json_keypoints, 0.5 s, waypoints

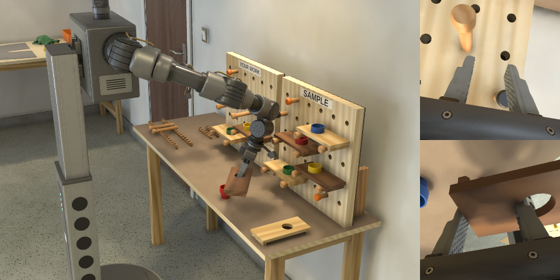R 507 -273 132, -31 21 -93, -55 -83 0, 54. L 624 254 294, 80 5 -60, -6 100 0, 38. Base. Camera -371 -2042 1076, 36 85 -38, 92 -39 -1
{"right": {"points": [544.4, -297.6, 243.5, 527.4, -242.3, 132.2, 486.8, -303.6, 132.2]}, "left": {"points": [528.0, 247.9, 366.4, 621.9, 282.5, 294.1, 625.2, 224.7, 293.8]}, "base": [0.0, 0.0, 0.000]}

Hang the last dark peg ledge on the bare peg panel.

{"right": {"points": [552.1, -212.6, 312.9, 571.7, -160.0, 202.1, 509.7, -175.4, 202.2]}, "left": {"points": [466.0, 360.4, 295.0, 560.9, 395.1, 224.1, 564.1, 337.3, 223.8]}, "base": [-0.2, 0.0, 0.000]}
